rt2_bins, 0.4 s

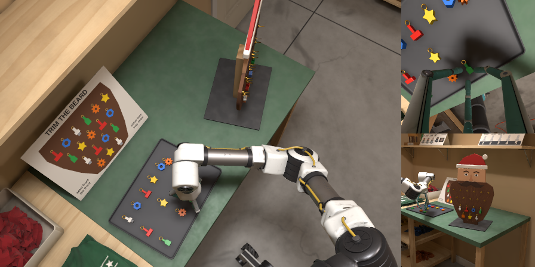R 477 -49 46, 0 0 -100, -70 -71 0, 33, tips 0 -23 199, 20 12 200, -19 11 199. Base. Camera 195 87 1415, 31 -23 -93, -66 -75 -3

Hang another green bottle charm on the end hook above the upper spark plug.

0 129 127 127 128 128 128 207 128 128 128 128 128 128 128 128 128 128 128 128
